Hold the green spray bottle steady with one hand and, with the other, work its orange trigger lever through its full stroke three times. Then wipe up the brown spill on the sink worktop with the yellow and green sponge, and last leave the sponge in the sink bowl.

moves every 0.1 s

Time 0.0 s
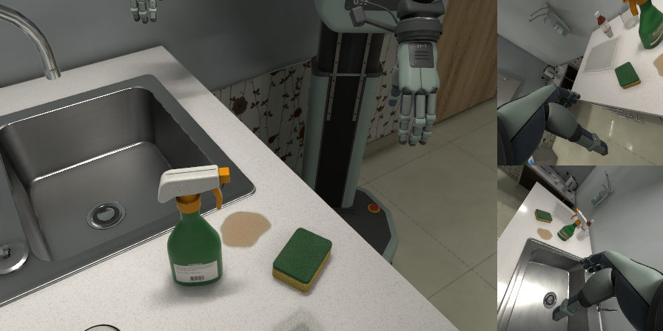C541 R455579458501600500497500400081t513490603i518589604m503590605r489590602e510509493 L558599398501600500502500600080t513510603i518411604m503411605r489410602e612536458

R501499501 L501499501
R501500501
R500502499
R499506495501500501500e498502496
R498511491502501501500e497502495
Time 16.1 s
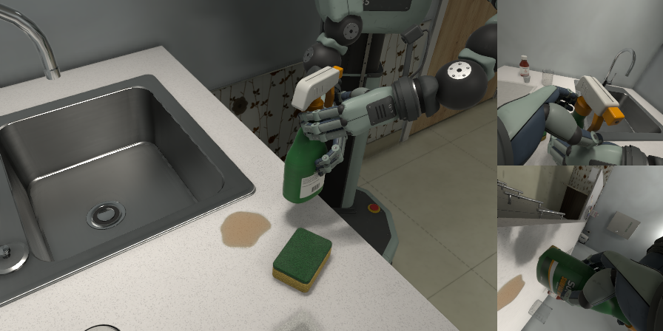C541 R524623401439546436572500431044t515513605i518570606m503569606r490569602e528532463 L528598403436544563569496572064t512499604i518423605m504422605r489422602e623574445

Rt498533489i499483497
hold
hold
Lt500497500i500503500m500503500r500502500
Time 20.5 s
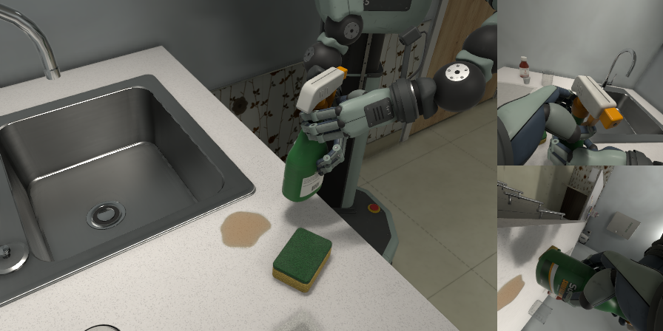C541 R524623401439546436572500431045t512512604i518569605m504570605r490570602e528532463 L527598402436544563569497572039t511484604i518433605m503431605r489429602e621574445

L503499504t500499500i500498500m500498500r500498500
Lt501498500i500499500m500499500r500499500
L502499503t501495500r500500501
L502499504t501495499i499500500m500499500r500499500
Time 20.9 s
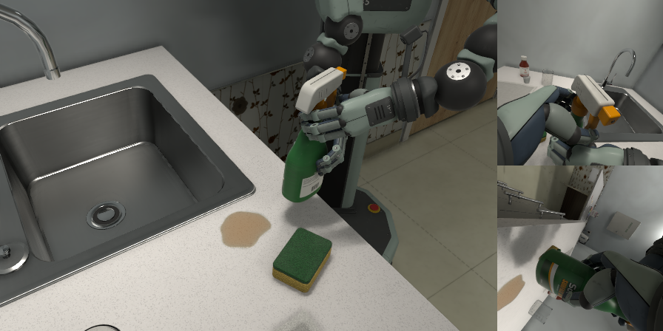C541 R524623401438546436572500431045t512512604i518569605m504570605r490570602e528532463 L527598403436544563569496572052t511491604i518427605m503426605r489425602e622574445

Lt501500500i499497500m500496500r500495500
Rt503533490 Lt502506500i500493500m500492500r501492500
Lt503510500i500489499m501488499r501490500
Lt502514500i500487499m501488500r501491500
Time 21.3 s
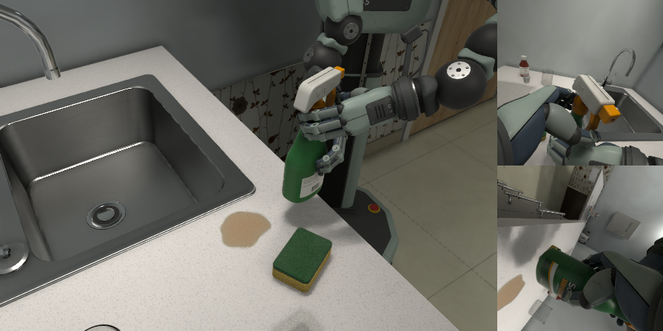C541 R524623401439546436572500431045t514512605i518569605m504569605r490569602e528532463 L527598403436544563569496572066t512497604i518419605m503417605r490416602e623574445

Li500494500r500494500
L502498500t500505500i500498500m500498500r500496500
L504497498i500503501m500501500r500499500
L509494494m500503500r500501500
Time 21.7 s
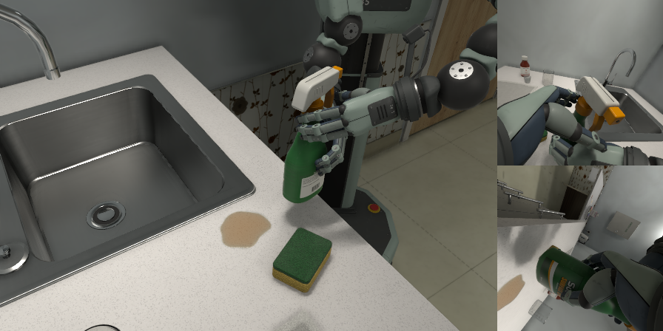C541 R524623401439546436572500431045t515512605i518569605m504569605r490569602e528532463 L528598403436544563569496572080t513507604i518413605m504410605r490410602e623573445

L515489488m500503500r500502500
R498499499500501500500 L525485485m500503500r500503500
R493499494500504500500 L535483486
R484499487500508500500 L544483493
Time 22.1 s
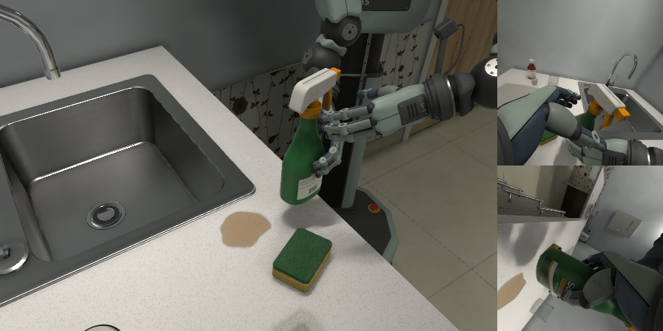C541 R522623399437546437571500429045t515512605i518569605m504569605r490569602e527532463 L538592396436544563569496572080t513507604i518414605m504414605r490413602e625569445

R475499479500512499500t499533490m500489498 L549486502
R470498473500516499500 L550488508
R466498470500517499500 L549489510
R465499470500517499500 L540491509
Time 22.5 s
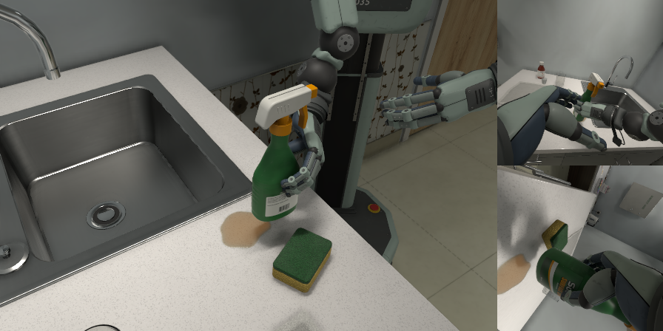C541 R509623388425547453553500415045t514512605i518569605m504569605r490569602e524536459 L560587398436544563569496573080t513507604i518414605m504414605r490413602e644566448

R463499470501517499500 L527494507
R463499469501517498500 L513497505
R463499469500518498500 L504498503
R466501472500516499500
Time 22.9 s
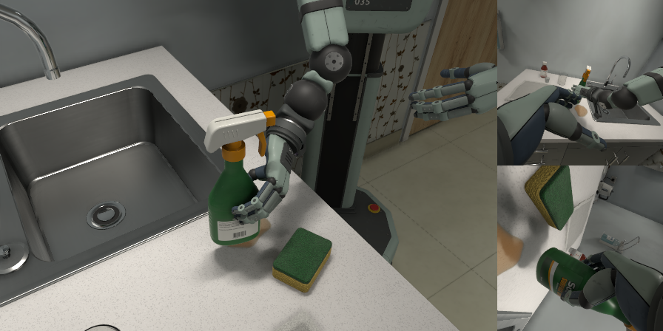C541 R493624374417549475529500404045t514512605i518569605m504569605r490569602e520546454 L567585399436544563569496572080t513507604i518414605m504414605r490413602e650565450

R470503475500513499500
R477507481499510500500t498533490
R483513488499507500500
R490517495500504500500
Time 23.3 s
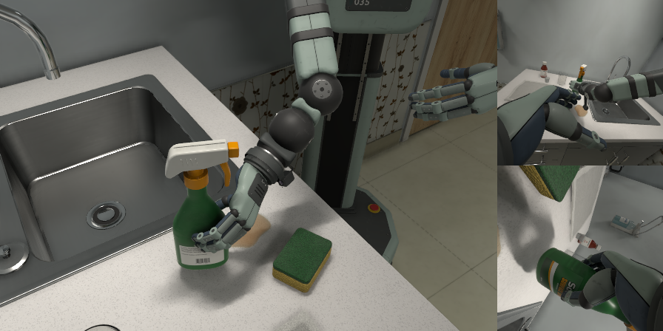C541 R482629365414550489512500401045t514512605i518569605m504569605r490569602e519560449 L567585399436544563569496572080t513507604i518414605m504414605r490413602e650565450

R495518499
R498514501
R499509501
hold
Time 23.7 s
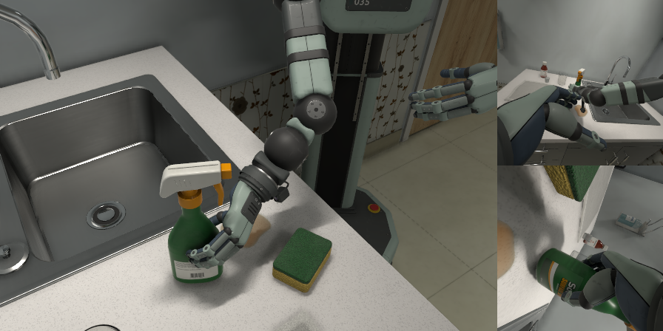C541 R480636364414550491511501401045t513512605i518569605m504569605r490569602e519567448 L567585399436544563569496572080t513507604i518414605m504414605r490413602e650565450

R500499502
hold
hold
R500500502t499522495i500489499m500492499r500497500
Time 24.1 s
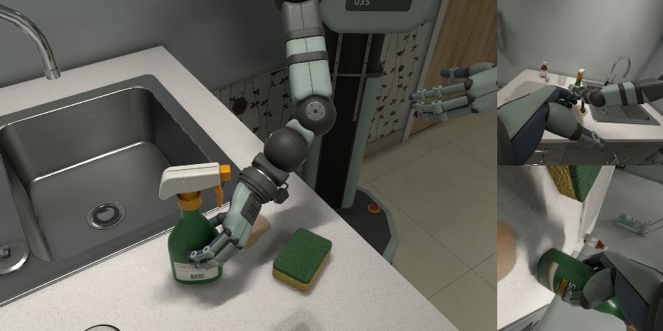C541 R480636364414550491511500401045t513512605i518569605m504569605r490569602e519567448 L567585399436544563569496572080t513507604i518414605m504414605r490413602e650565450

R500501502t500505500i500498500m500498500r500499500
R501501502t500499500i500501500m500501500r500501500
R502500503
R502500503t501500500i500501500m500501500r500501500 L500500502
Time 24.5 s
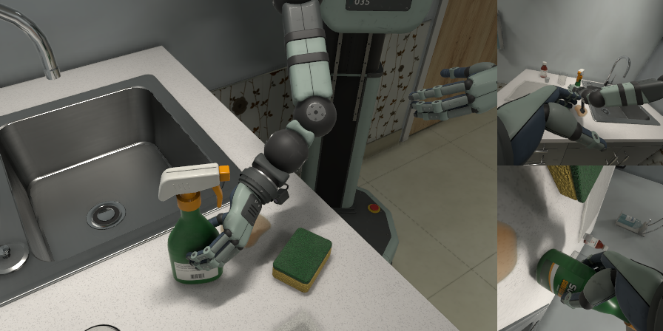C541 R480636364414550491511500401048t512510605i518570605m504571606r490570602e519567448 L567585399436544563569496572080t513507604i518414605m504414605r490413602e650565450

R502499502t501500500i500501500m500501500r500501500
Rt501497500i500504500m500504500r500504500
Rt501492499i500507500m500507500r500507500
Rt500489499i500510500m500509500r500510500
